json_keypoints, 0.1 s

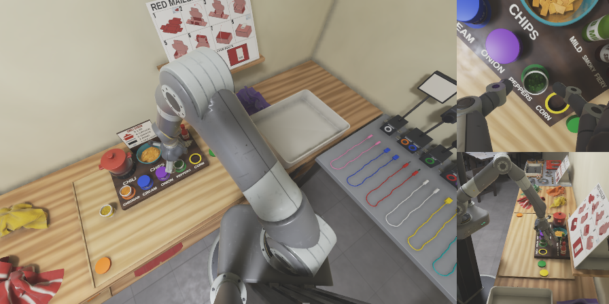R 424 431 105, 2 12 -99, 99 -17 0, 67, tips 0 -46 176, 30 124 157, 0 44 178, -30 121 161. Base. Camera 7 159 922, 51 2 -86, 4 -100 0
{"arm": {"points": [421.0, 415.8, 224.4, 381.1, 437.8, 105.2, 466.8, 423.2, 105.5], "thumb": [0.0, -46.0, 175.9], "index": [30.3, 124.3, 156.9], "middle": [0.0, 44.2, 178.0], "ring": [-30.3, 120.7, 160.5]}, "base": [0.0, 0.0, 0.000]}

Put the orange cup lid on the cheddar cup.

{"arm": {"points": [395.1, 429.9, 234.2, 353.5, 450.3, 115.0, 441.3, 439.2, 115.3], "thumb": [0.0, -47.0, 175.9], "index": [30.3, 124.6, 156.7], "middle": [0.0, 45.0, 178.0], "ring": [-30.3, 125.7, 155.8]}, "base": [-0.1, 0.0, 0.000]}
